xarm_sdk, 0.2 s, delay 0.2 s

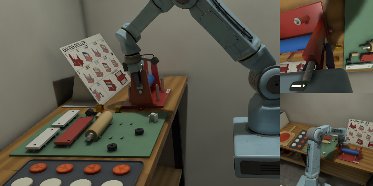R 544 -102 106, -10 -1 -100, -2 100 -1, 24. Base. Camera 189 1203 469, 25 -93 -29, -97 -23 -11
arm.set_servo_cartesian([544.3, -101.5, 106.4, -179.6, -5.6, -179.2])
arm.set_gripper_position(281)
base.move(0.0, 0.0, 0.0)

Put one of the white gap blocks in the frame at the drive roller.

arm.set_servo_cartesian([544.5, -99.6, 106.3, -179.7, -5.6, -179.1])
arm.set_gripper_position(459)
base.move(0.0, 0.2, 0.0)
